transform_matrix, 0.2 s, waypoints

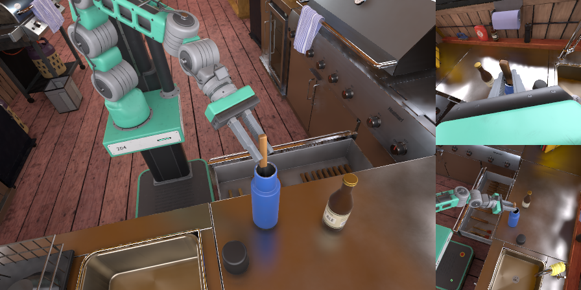R 545 385 1106, 76 34 -55, 43 -90 3, 19. Camera 904 281 1523, -70 3 -71, 17 98 -13
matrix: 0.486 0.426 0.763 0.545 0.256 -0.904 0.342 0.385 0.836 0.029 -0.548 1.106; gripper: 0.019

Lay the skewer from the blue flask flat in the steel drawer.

matrix: 0.481 0.442 0.757 0.546 0.264 -0.897 0.355 0.385 0.836 0.029 -0.548 1.132; gripper: 0.001
